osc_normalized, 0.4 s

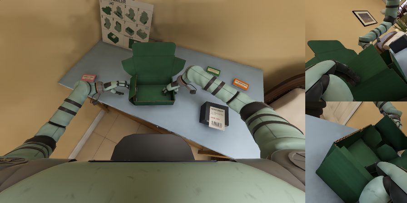R 449 -111 766, -1 -4 -100, -1 100 -4, 46, tips 12 10 104, 18 68 105, 3 69 105. L 438 163 825, 6 -64 -77, -35 71 -61, 46, tips 13 -10 104, 17 -68 105, 4 -69 106. Base. Head 0 57. Camera 126 1 1339, 42 0 -91, 0 -100 0

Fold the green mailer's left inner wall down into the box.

[0.000, 0.000, 0.000, 0.000, 0.000, 0.000, -0.17, 0.007, -0.004, 0.000, 0.000, 0.000, 0.000, 0.000, 0.000, 0.000, 0.030, -0.252, 0.025, 0.132, -0.204, -0.334, -0.15, 0.000, 0.000, 0.000, 0.001, -0.011, -0.001, 0.000, 0.000, 0.000, 0.000, 0.000, 0.000, 0.000, 0.000]
